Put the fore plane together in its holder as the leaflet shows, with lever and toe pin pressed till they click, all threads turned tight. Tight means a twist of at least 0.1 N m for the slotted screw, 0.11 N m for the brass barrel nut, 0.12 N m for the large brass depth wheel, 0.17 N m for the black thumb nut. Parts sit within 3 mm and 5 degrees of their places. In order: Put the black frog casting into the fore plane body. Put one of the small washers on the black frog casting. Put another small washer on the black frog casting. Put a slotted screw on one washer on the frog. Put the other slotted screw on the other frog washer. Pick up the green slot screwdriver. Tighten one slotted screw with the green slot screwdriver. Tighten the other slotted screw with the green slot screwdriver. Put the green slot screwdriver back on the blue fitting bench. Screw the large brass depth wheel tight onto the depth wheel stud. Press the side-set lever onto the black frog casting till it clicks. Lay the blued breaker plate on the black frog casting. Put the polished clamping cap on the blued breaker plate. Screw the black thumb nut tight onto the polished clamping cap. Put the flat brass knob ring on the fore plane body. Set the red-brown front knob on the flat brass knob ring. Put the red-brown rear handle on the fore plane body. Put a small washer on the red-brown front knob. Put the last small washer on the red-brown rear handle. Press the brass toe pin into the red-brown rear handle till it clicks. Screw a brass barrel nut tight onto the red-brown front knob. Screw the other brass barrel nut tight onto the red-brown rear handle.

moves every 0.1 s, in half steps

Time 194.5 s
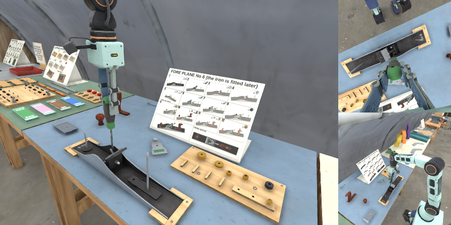C524 R459553378500600500430500571031e391451332

R500496500
hold
R502498500
R502504500
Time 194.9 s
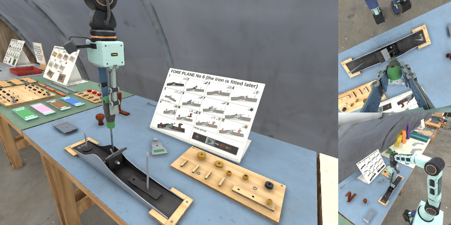C524 R459552378500600500430500571031e391451332

R500510500
hold
hold
R500500500
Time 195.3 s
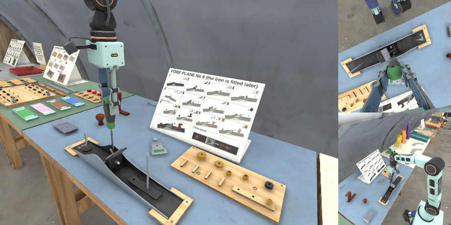C524 R459553378500600500430500571031e391451332

R500496500
hold
hold
R500504500
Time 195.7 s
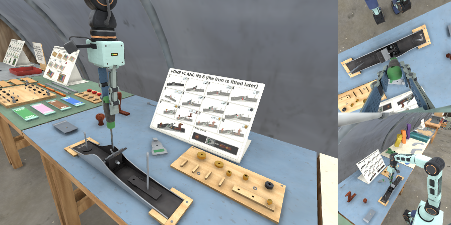C524 R459552378500600500430500571031e391451332

R500510500
hold
hold
R500500500
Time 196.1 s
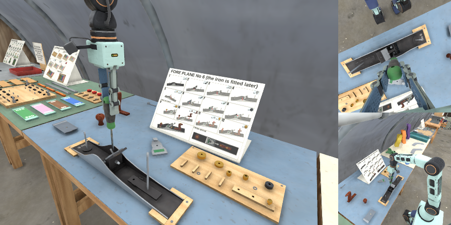C524 R459553378500600500430500571031e391451332

R498494500
hold
R498500498
R498508498
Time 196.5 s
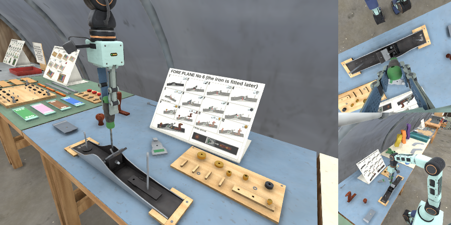C524 R459553378500600500430500571031e390451332

R498510500
R500506500
hold
R500504500
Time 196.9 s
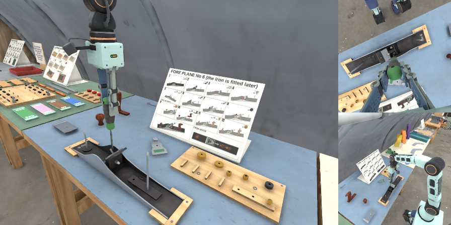C524 R459553378500600500430500571031e391451332

hold
R500504500500506500500
R502504498500540502500
R504506497500578502500
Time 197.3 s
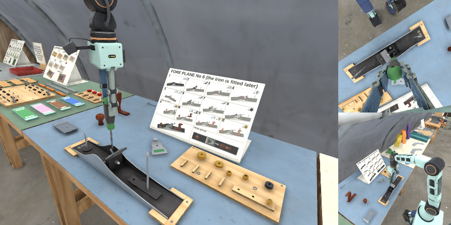C524 R459553378500600500446500584031e391451332

R505506495498594502500
R503506494498596502500
R503506492498598500500
R501506492498598500500
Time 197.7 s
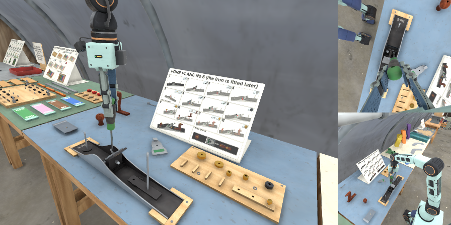C524 R460553376500600500516500599031e390451334

R499506492498598500500
R499506492498598502500
R497506492498594502500
R497506494498596502500
